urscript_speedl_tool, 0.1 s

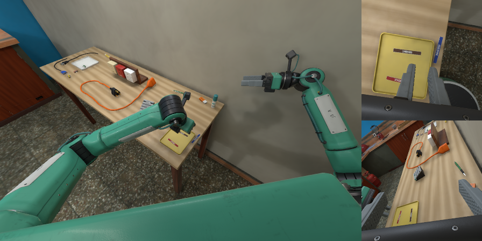R 279 346 500, -89 25 37, 44 36 82, 110. L 17 497 355, 21 92 32, 81 2 -59, 20. Camera 621, 0 78 63, 100 0 0

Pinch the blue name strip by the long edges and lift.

speedl(in_tool([0.000, 0.000, 0.000, 0.00, 0.00, 0.00]), a=5) # right
rq_move(0) # right
speedl(in_tool([0.037, 0.069, 0.144, -0.03, -0.35, 0.14]), a=5) # left
rq_move(208) # left
